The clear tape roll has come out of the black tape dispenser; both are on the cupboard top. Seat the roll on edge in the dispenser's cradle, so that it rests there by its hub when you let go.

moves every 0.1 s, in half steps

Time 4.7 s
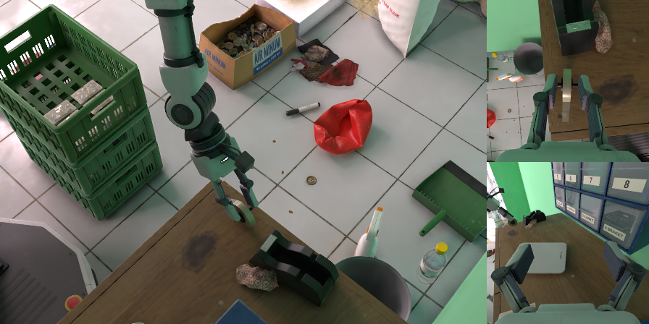C557 R406700255595507531531499405096e330622244 L494738379536583457425499434031e459621432

hold
hold
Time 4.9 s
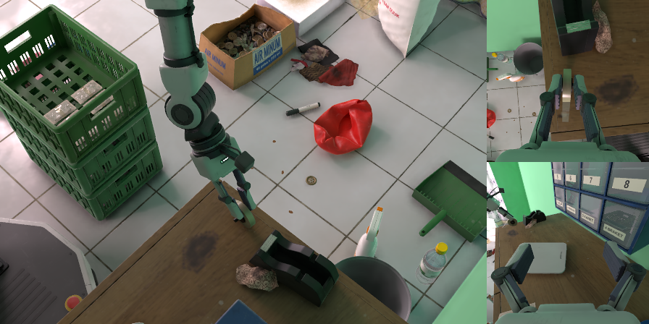C557 R406700255595507531531499405096e330622244 L494738379536583457425499434011e459621432

hold
hold
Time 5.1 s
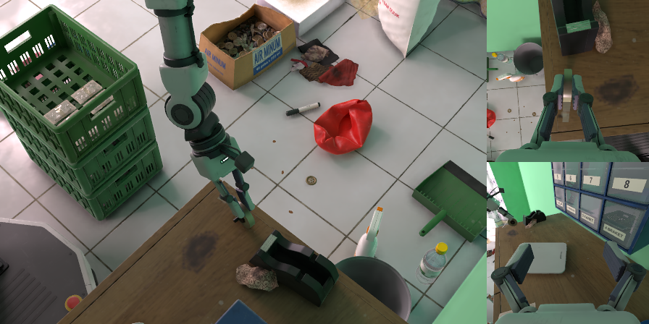C557 R406700255595507531531499405096e330622244 L494738379536583457425499434011e459621432

hold
L498480500
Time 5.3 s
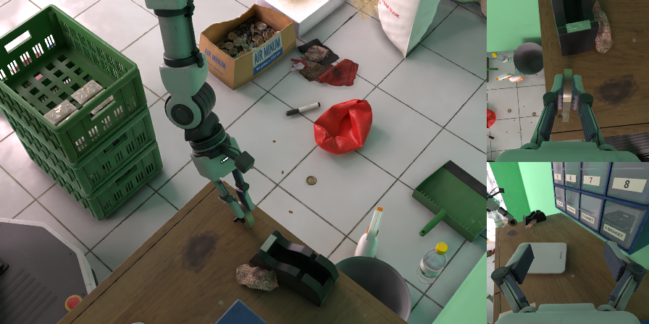C557 R406700255595507531531499405096e330622244 L494738379536583457425499434011e459621432

L500460498500498500504
L508436488500494498500
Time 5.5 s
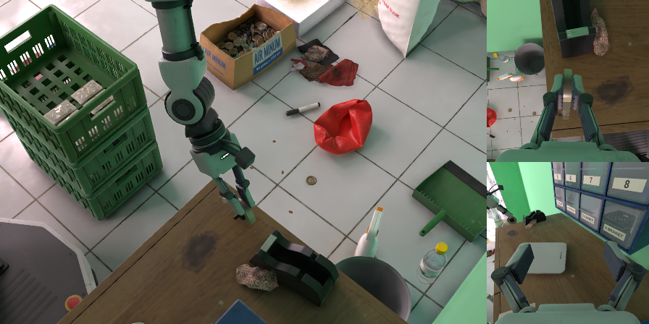C557 R406700255595507531531499405096e330622244 L495733379537583458425499434011e457619434

L521422478497490496500
L536424459497486494500
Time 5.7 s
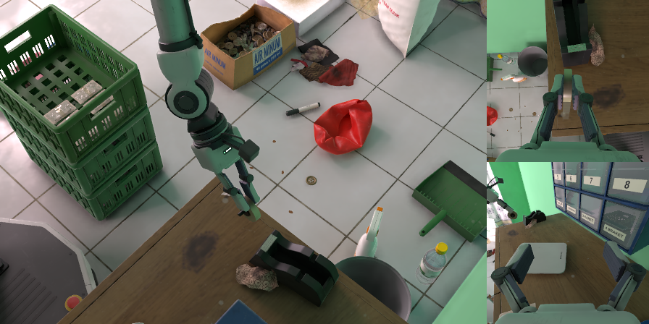C557 R406700255595507531531499405096e330622244 L498725376540582458428500431011e455613434

L547436445497484492500
L558452435495482493500
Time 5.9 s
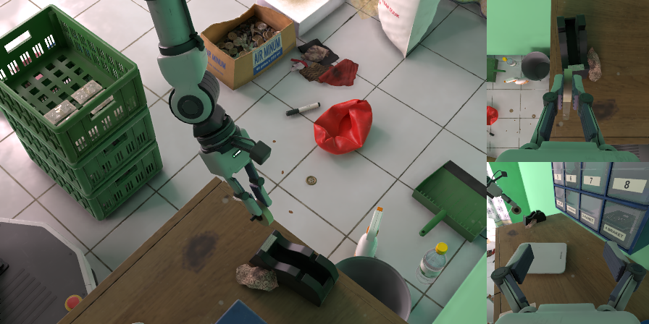C557 R406700255595507531531499405096e331622244 L503719369544581460432501426011e453609426

L563466430493482493500
L561480432493484493500
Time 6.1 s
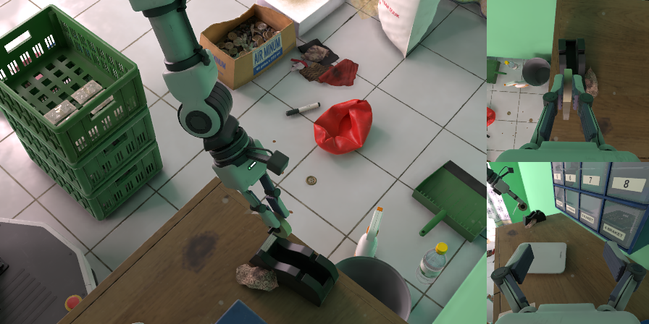C557 R406700254595507531531499405096e331622244 L508717364547579461436500423011e452607416

L556492437495486495500
L548504447497490494500
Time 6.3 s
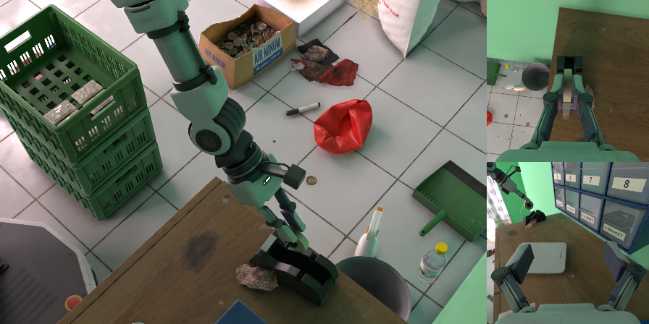C557 R406700254595507531531499405096e330621244 L515716357550578463440500420011e451609407

L538512459497496496500
L522516476
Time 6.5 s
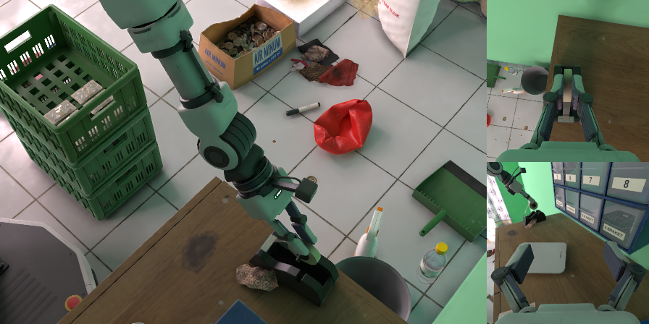C557 R406700254595507531531499405096e330621244 L520717351552577463442500419011e452612400

L511518492
L502512500
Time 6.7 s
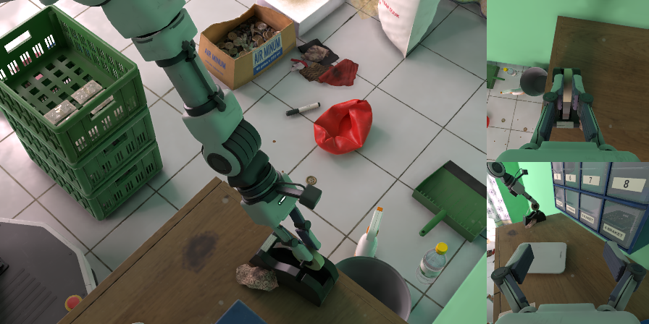C557 R406700254595507531531499405096e330621244 L521720350552577463442500419011e452614399

L498504502
hold
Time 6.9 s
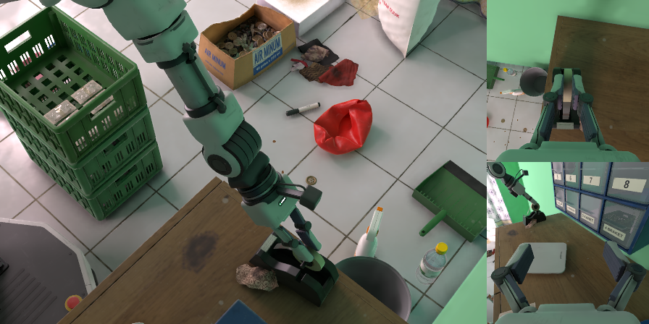C557 R406700255595507531531499405096e330621244 L521720350552577463442500419011e453615398

hold
hold
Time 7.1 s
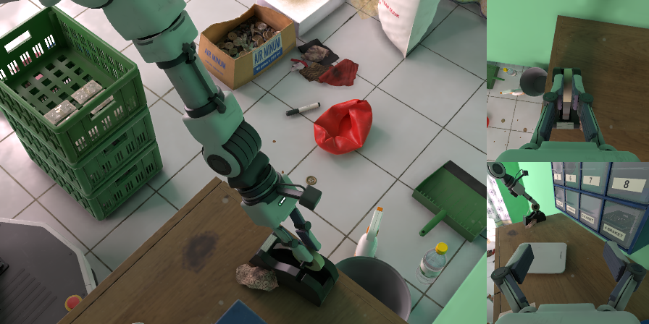C557 R406700254595507531531499405096e330621244 L521720350552577463442500419011e453615398

L498508502
L498518502500498500500
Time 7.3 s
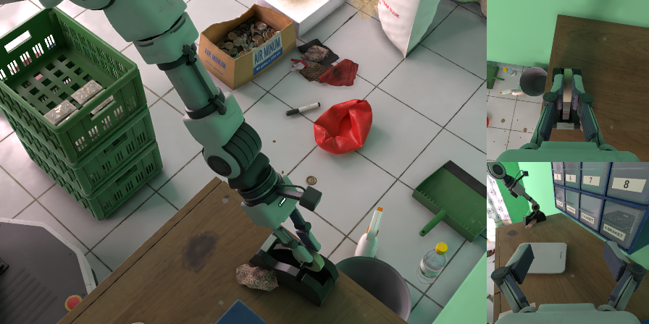C557 R406700255595507531531499405096e330621244 L521721350552577463442500419011e453616398

L498526502
L498526502
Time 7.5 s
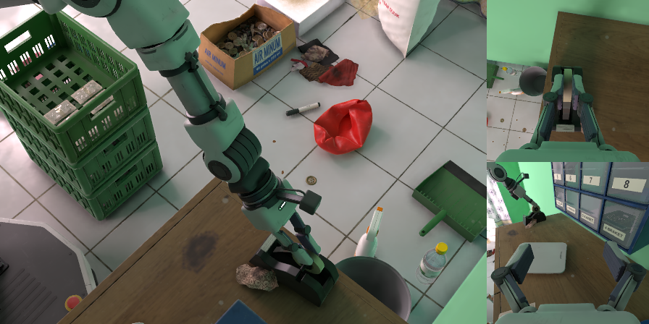C557 R406700254595507531531499405096e330621244 L521724350552577463443500418011e454618397

L498524502
L498518502
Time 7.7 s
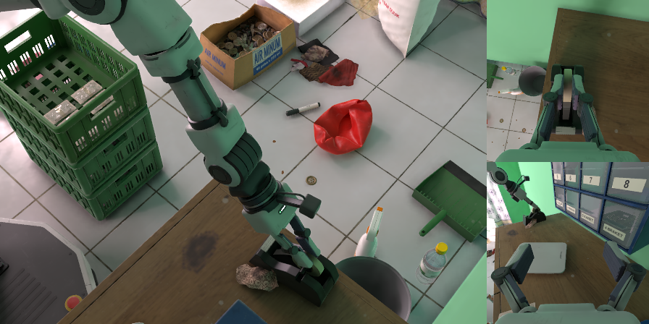C557 R406700255595507531531499405096e330621244 L521727350552577463443500418011e454620396

L496516503
L496512501
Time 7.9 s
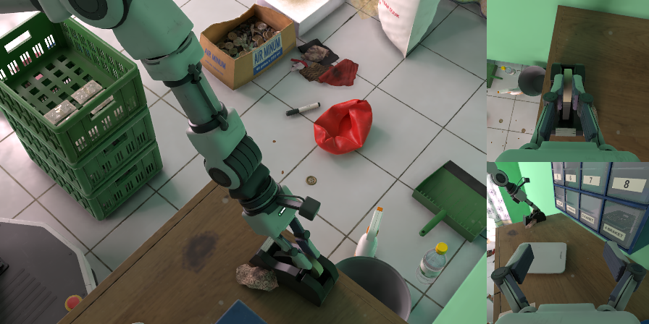C557 R406700255595507531531499405096e330621244 L521729351552577463443500418011e455621396

L498510500
L498506500
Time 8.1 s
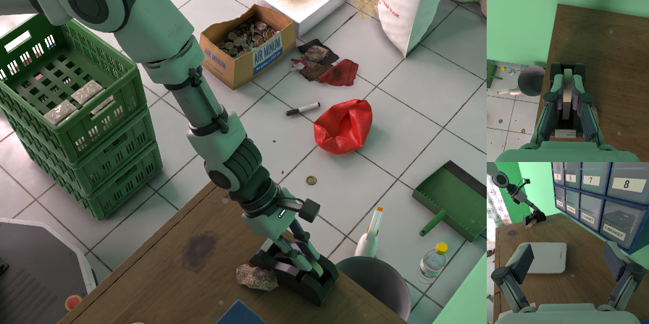C557 R406700255595507531531499405096e330621244 L521730350552577463443500418011e455622395

L496502503
hold
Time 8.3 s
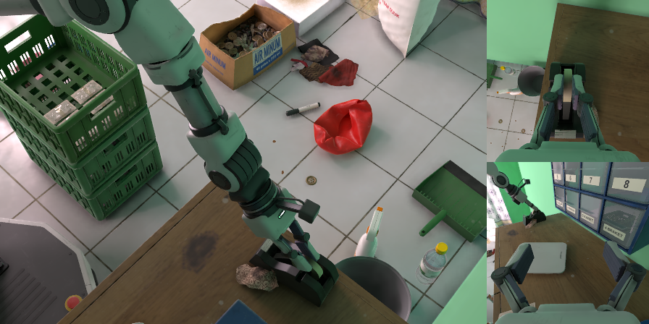C557 R406700254595507531531499405096e330621244 L521730350552577463443500418011e455623395

hold
hold
L498498500500500500523
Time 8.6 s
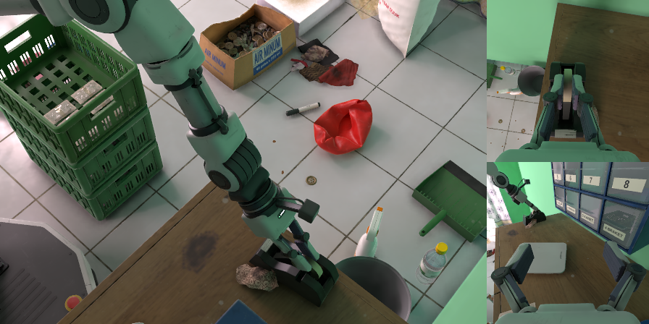C557 R406700255595507531531499405096e330621244 L521730350552577463443500418011e455623395

hold
hold
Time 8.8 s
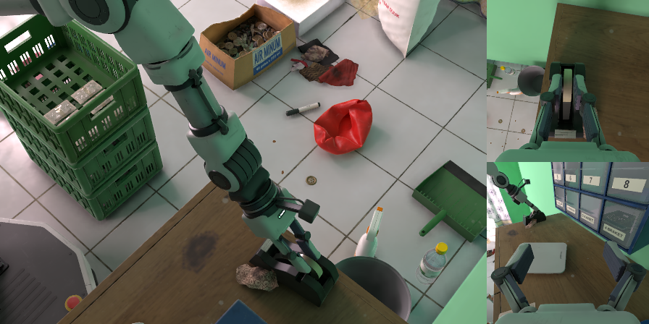C557 R406700254595507531531499405096e330621244 L521730350552577463443500418026e455623395

L498498502
L496496503500500498512
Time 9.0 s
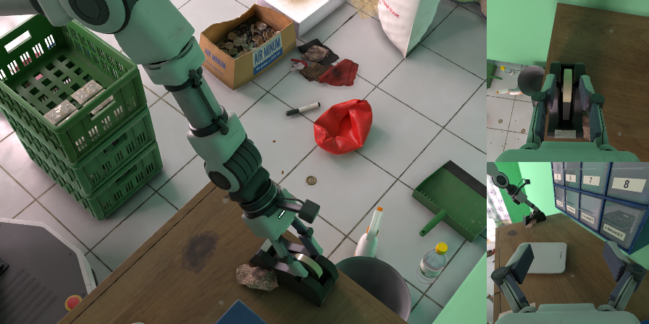C557 R406700254595507531531499405096e330621244 L521730350552577463443500418034e455623395

L493488505
L489474508500500500513
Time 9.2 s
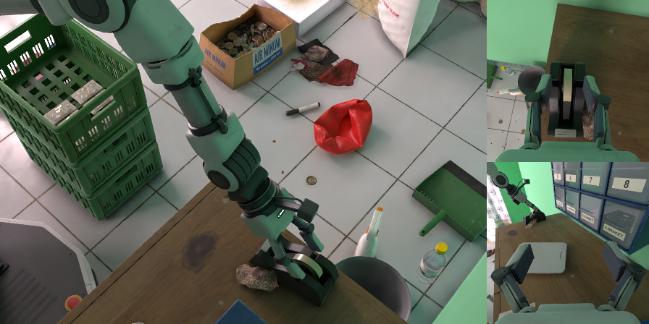C557 R406700254595507531531499405096e330621244 L521729351553576463443500418046e455622396

L480458514
L469446520500500500513
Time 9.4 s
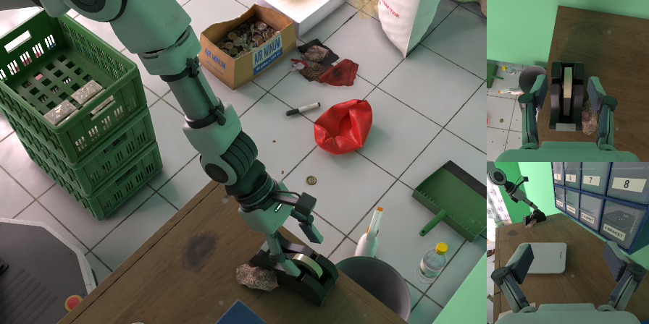C557 R406700254595507531531499405096e330621244 L519726352553577463443500418058e454618398

L460442525
L454444528500500500513
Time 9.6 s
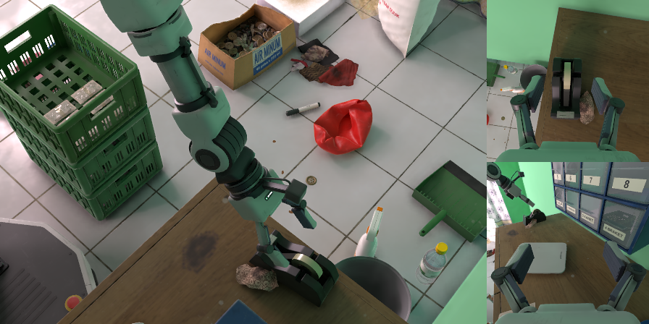C557 R406700255595507531531499405096e330621244 L515720354553576463443500418070e452612402

L458456526
L467468522
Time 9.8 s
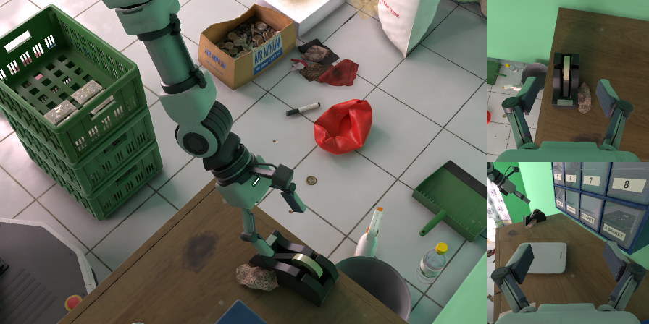C557 R406700255595507531531499405096e330622244 L511716356553576463443500418082e450607406

L480484514
hold
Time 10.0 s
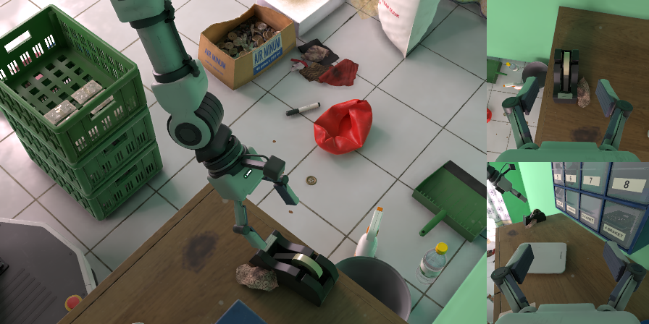C557 R406700255595507531531499405096e330622244 L508713358553576463442500418081e449604408

hold
hold
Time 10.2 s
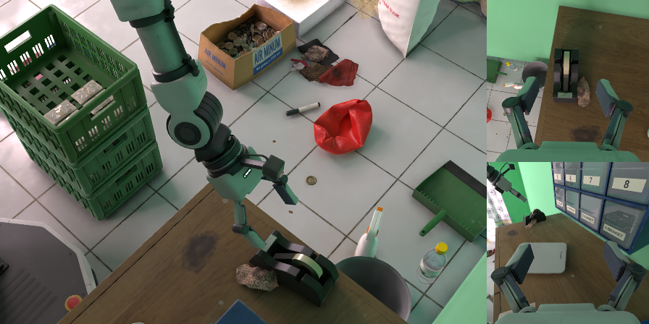C557 R406700255595507531531499405096e330622244 L508713358553576463443500418081e449604408

hold
hold
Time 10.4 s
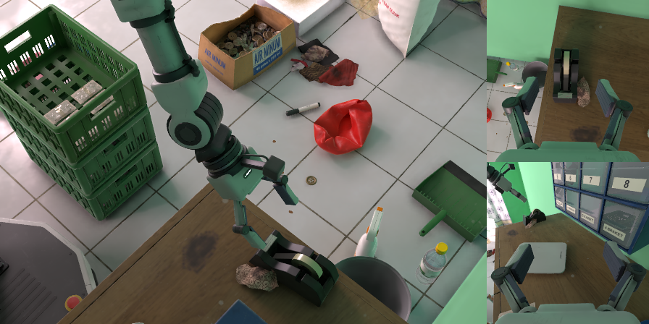C557 R406700254595507531531499405096e330621244 L508713358553577463443500418081e449604408

hold
hold
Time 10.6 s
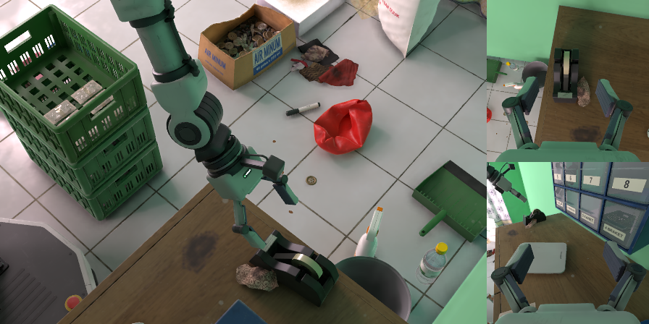C557 R406700255595507531531499405096e330621244 L508713358553577463443500418081e449604408

hold
hold
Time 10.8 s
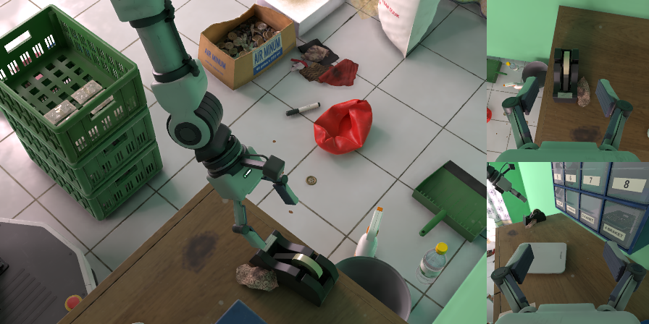C557 R406700255595507531531499405096e330621244 L508713358553577463443500418081e449604408

hold
hold
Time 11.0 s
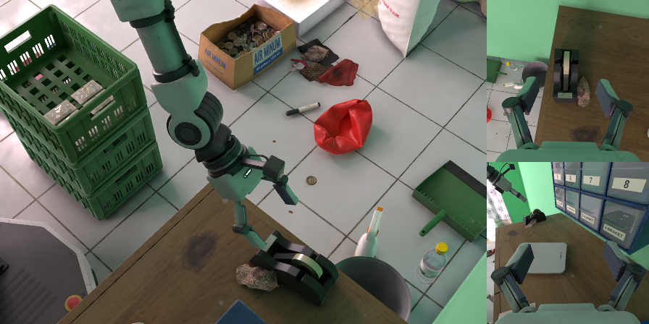C557 R406700255595507531531499405096e330621244 L508713358553577463443500418081e449604408

done
